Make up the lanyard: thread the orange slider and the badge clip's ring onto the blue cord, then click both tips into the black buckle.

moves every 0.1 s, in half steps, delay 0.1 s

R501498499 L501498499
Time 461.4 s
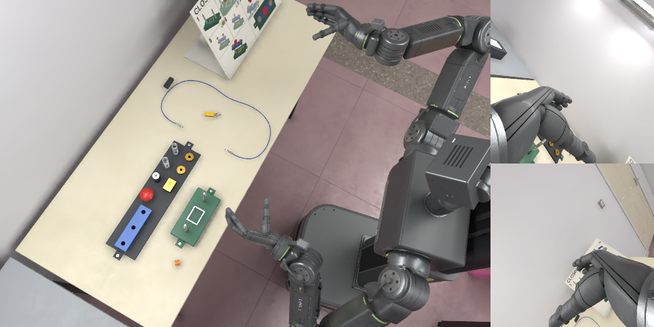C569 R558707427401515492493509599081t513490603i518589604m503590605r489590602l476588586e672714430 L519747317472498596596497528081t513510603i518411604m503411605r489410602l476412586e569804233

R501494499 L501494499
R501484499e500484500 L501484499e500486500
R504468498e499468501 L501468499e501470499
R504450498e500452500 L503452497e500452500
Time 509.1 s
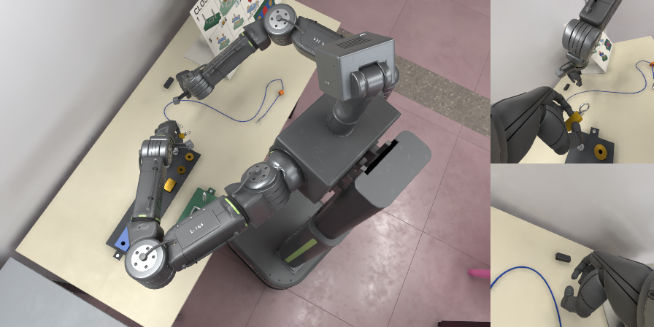C569 R471810433500600500451500587007t514526591i515553591m505537562r492534555l482533550e544735446 L471788380533594511529501404006t516474590i515450592m506462553r492464547l482465543e466734280

hold
hold
R497506497500502500500
R491518495e492528485
R482534490500504500500e493550475
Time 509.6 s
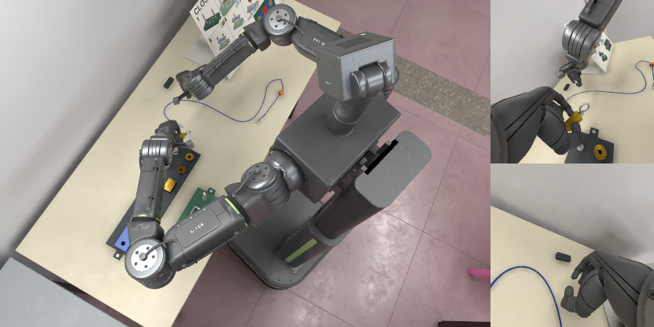C569 R470811433500600500452500588007t514526591i515553591m505537562r492534555l482533550e543736445 L471788380533594511529501404006t516474590i515450592m506462553r492464547l482465543e466734280

R479544487500506500500e488562465
R482548490e491564465
R491544495e499560475
R499536499500502503500e506552484 Lt499495498
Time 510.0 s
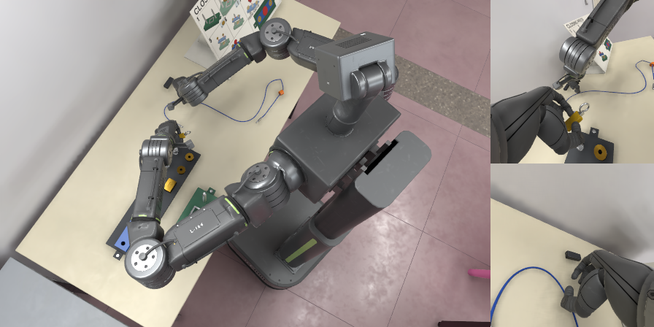C569 R467819432501600500455501589007t514526591i515553591m505537562r492534555l482533550e542746440 L471788380533594511529501404006t516474590i515450592m506462553r492464547l482465543e466734280

R503528500e505538488
R503516500e502522491
hold
hold
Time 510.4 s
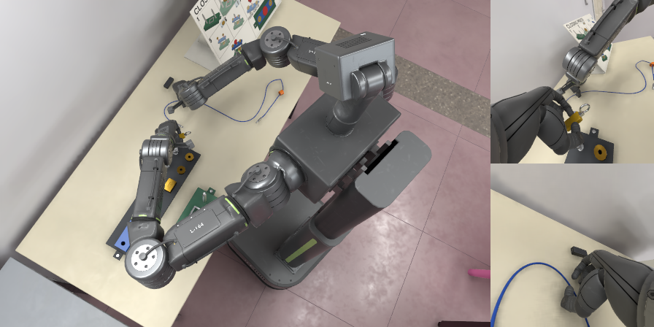C569 R467823432500600500455500589007t514526591i515553591m505537562r492534555l482533550e543751439 L471788380533594511529501404006t515474590i515450592m506462553r492464547l482465543e466734280

Ri500500501 L501500501
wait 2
Ri500500501
hold
Rt500504500i500495501
hold
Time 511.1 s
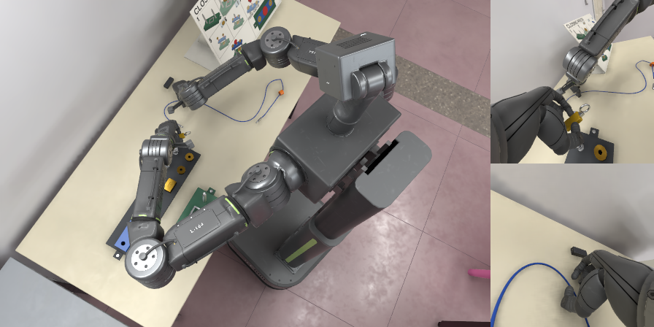C569 R467822432500600500455500589005t514526591i515552592m505537562r492534555l482533550e543751439 L471788380533594511529501404006t515474590i515450592m506462553r492464547l482465543e466734280

Rt500504500
Rt500503500i500495500
Ri500495500
Rt500503500i501495500
